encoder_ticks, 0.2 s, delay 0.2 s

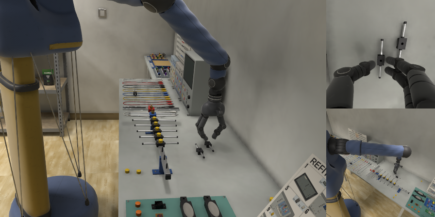R joints 49 89 -86 88 -53 0 -60, 446 -843 59, -1 0 -100, -86 51 1, 24, tips 0 -25 176, 15 22 177, -15 22 177. Torso joints 904. Base. Camera -588 -1599 676, 64 67 -37, 74 -67 6
2608,3059,1067,3053,1441,2049,1367,24,0,-25,176,15,22,177,-15,22,177,904,0,0,2048

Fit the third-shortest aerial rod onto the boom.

2601,3054,1063,3047,1453,2049,1366,31,0,-27,176,15,26,178,-15,26,178,904,0,0,2048
